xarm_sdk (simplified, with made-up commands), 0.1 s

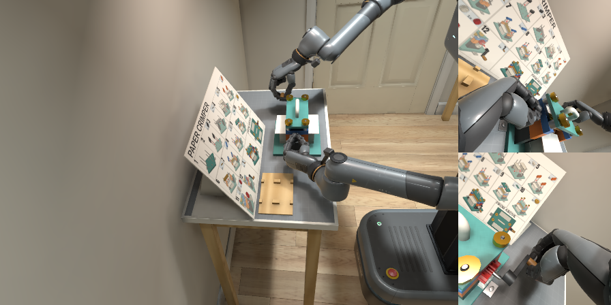R 565 -256 894, 4 8 -100, 100 3 4, 11, tips 18 34 123, 25 63 124, 6 60 124, -14 43 56. L 525 -20 887, -6 -100 0, -98 6 18, 0, tips 15 -41 123, 24 -52 125, 6 -50 124, -13 -41 61. Base. Camera 566 772 1609, 16 -70 -69, -99 -10 -14
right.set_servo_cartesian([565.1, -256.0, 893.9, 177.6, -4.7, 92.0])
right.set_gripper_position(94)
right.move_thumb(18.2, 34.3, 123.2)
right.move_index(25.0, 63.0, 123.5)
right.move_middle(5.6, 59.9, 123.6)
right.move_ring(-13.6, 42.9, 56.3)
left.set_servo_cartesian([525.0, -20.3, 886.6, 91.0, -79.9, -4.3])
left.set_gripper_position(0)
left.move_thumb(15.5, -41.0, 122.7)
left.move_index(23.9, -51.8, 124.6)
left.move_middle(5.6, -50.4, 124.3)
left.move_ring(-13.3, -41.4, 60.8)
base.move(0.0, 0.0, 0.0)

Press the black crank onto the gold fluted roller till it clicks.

right.set_servo_cartesian([563.9, -256.6, 893.9, 177.9, -4.5, 92.7])
right.set_gripper_position(0)
right.move_thumb(21.6, 55.6, 115.0)
right.move_index(24.2, 55.3, 121.7)
right.move_middle(5.6, 47.4, 117.5)
right.move_ring(-13.5, 43.0, 56.3)
left.set_servo_cartesian([524.8, -20.5, 887.0, 90.9, -79.9, -4.1])
left.move_thumb(15.5, -43.6, 122.4)
left.move_index(23.9, -49.7, 124.0)
left.move_middle(5.6, -48.7, 124.3)
left.move_ring(-13.4, -41.4, 60.7)
